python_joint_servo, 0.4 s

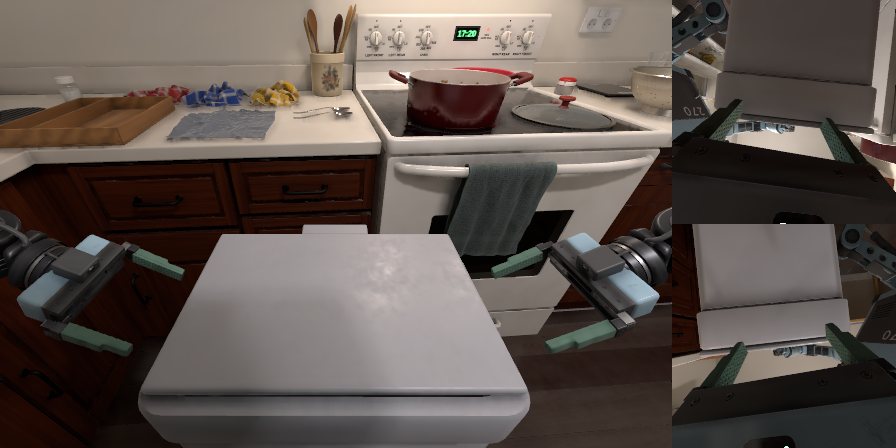R joints 120 67 -91 91 -29 72 -94, 514 -267 846, -11 88 -46, -98 -17 -9, 110. L joints 121 67 -93 93 -29 70 -94, 511 259 845, -10 -89 -46, 98 -15 9, 110. Torso joints 258. Base. Head 0 35. Camera 246 0 1175, 81 0 -58, 0 -100 0
right.servo_j([2.096, 1.171, -1.592, 1.585, -0.504, 1.253, -1.643])
right.gripper.move(0.110)
left.servo_j([2.112, 1.177, -1.617, 1.620, -0.499, 1.213, -1.634])
left.gripper.move(0.110)
torso.move(0.258)
base.move(0.000, 0.000, 0.000)
head.move(0.000, 0.619)

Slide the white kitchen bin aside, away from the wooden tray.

right.servo_j([1.927, 1.149, -1.655, 1.580, -0.362, 1.053, -1.762])
left.servo_j([1.933, 1.153, -1.666, 1.613, -0.366, 1.016, -1.751])
